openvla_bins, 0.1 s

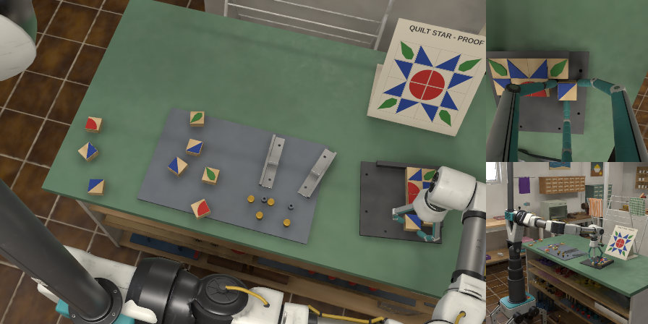R 452 158 1356, 4 36 93, -59 76 -26, 48, tips 0 -31 199, 27 15 199, -25 14 198. Base. Camera 1333, 0 -41 -91

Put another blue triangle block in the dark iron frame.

128 128 127 141 137 125 66 128 130 128 126 127 128 129 127 128 128 128 128
